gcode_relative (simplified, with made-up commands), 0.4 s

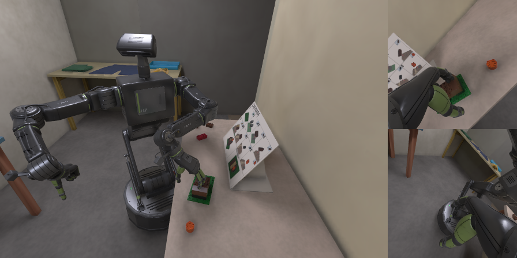R 341 -450 71, 0 -1 -100, -98 19 0, 86, tips 15 -4 124, 24 97 125, 7 97 125, -10 40 66, -22 39 59. L 561 -5 84, 0 0 -100, -68 -73 0, 75, tips 15 -2 125, 24 -91 125, 6 -92 126, -10 -40 66, -21 -39 59. Base. Camera 1042 -261 680, -74 42 -52, 48 88 2

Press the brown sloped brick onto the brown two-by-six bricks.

T1 G91 G1 X0.0 Y0.0 Z0.0 A0.0 B0.0 C0.0 S86.6
T2 G91 G1 X-0.3 Y0.6 Z-5.4 A0.0 B0.0 C0.0 S75.1
